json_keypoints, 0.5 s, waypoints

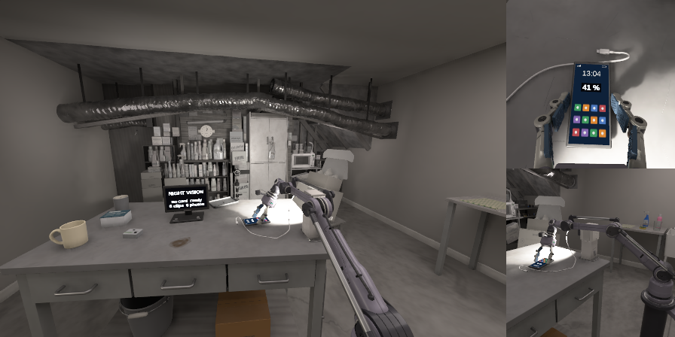R 552 -338 25, 34 46 -82, 80 -59 0, 71. Camera 54 404 465, 57 -80 -17, -82 -58 0
{"arm": {"points": [511.5, -393.2, 123.4, 515.8, -310.7, 25.1, 589.2, -364.9, 25.2]}}

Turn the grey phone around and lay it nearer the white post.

{"arm": {"points": [482.8, -348.1, 165.5, 524.1, -279.7, 67.2, 562.6, -351.5, 67.1]}}
